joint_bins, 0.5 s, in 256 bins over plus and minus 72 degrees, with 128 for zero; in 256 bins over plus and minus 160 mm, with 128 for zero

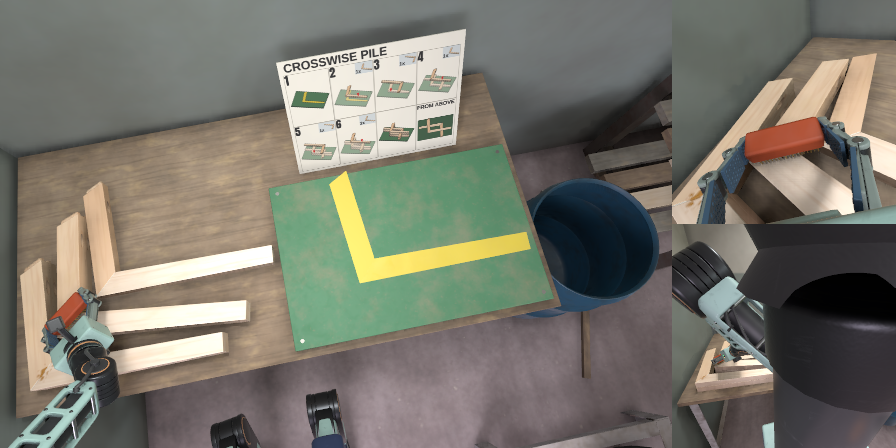R joints -70 43 -46 126 -32 -42 -133, 538 331 70, 63 49 -60, 61 -79 0, 95. Torso joints 231. Base. Camera 291 -235 1061, 28 -6 -96, -26 -96 -2

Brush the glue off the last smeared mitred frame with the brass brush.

121 127 128 129 134 132 127 158 128 128 128 128
